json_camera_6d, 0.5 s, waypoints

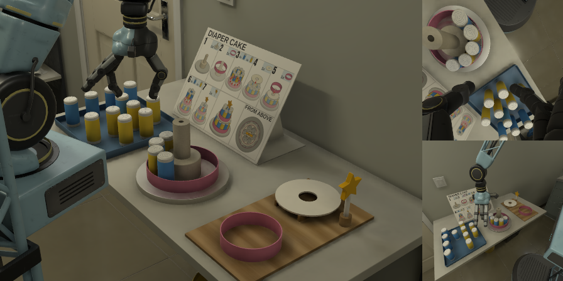R -200 -133 1571, -5 89 46, -100 -6 1, 69, tips 0 -47 176, 30 124 157, 0 45 178, -30 125 157. Base. Camera 839, 0 -88 -47
{"arm": {"position": [-0.200, -0.133, 1.571], "rotation": [-0.034, 0.456, -0.890, -0.998, -0.062, 0.007], "gripper": 0.069, "thumb": [0.000, -0.047, 0.176], "index": [0.030, 0.124, 0.157], "middle": [0.000, 0.045, 0.178], "ring": [-0.030, 0.125, 0.157]}, "base": [0.000, 0.000, 0.000]}

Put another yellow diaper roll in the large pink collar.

{"arm": {"position": [-0.251, -0.104, 1.691], "rotation": [-0.131, 0.465, -0.876, -0.990, -0.106, 0.092], "gripper": 0.070, "thumb": [0.000, -0.047, 0.176], "index": [0.030, 0.124, 0.157], "middle": [0.000, 0.044, 0.178], "ring": [-0.030, 0.125, 0.157]}, "base": [0.000, 0.000, 0.000]}
